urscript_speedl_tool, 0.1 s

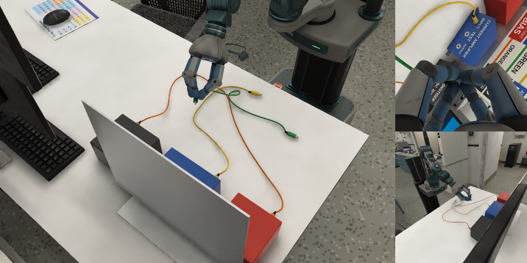R -34 817 727, -30 62 -73, -53 -74 -42, 8, tips 0 -17 156, 10 0 154, 0 10 154, -17 0 156. Camera 994, -3 81 59, 100 4 0

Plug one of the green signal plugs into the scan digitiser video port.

speedl(in_tool([-0.121, 0.096, 0.185, -0.32, -0.47, 0.28]), a=5)
rq_move(255)
set_thumb([0.000, 0.000, 0.000])
set_index([0.000, 0.000, 0.000])
set_middle([0.000, 0.000, 0.000])
set_ring([0.000, 0.000, 0.000])
